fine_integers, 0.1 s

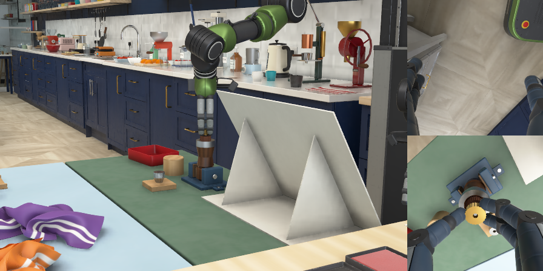R 589 -312 950, 0 2 -100, 80 60 1, 17, tips 0 -19 145, 12 14 146, -12 16 146. L 477 221 849, 0 0 -100, -100 0 0, 126, tips 0 75 145, 12 -74 147, -12 -74 147. Base. Camera 1747 592 1204, -77 -61 -18, -62 79 0
58868,-31189,95031,-13958,-28058,-238,1699,0,-1911,14514,1151,1423,14577,-1152,1573,14627,47667,22139,84937,22207,-22206,-18,12610,0,7518,14543,1152,-7410,14652,-1151,-7410,14652,0,0,0

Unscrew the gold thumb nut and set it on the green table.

59039,-31299,95092,-4207,-31147,-5,241,0,-309,13905,1152,582,14267,-1152,544,14246,47705,22128,84911,22213,-22214,-9,12610,0,7518,14543,1151,-7410,14652,-1152,-7410,14652,5,0,4
